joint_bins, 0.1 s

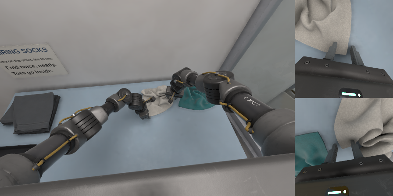R joints 62 10 -108 34 -43 -6 -43, 642 -238 824, 23 -2 -97, 32 95 5, 41. L joints 42 -4 -57 42 -49 -35 14, 527 -53 824, 9 -33 -94, -99 -13 -5, 41. Torso joints 939. Base. Head -6 56. Camera 121 -8 1623, 55 -6 -83, -10 -99 0

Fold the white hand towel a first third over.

127 126 127 123 129 131 127 94 128 127 128 126 129 129 127 95 128 128 128 128 128 128
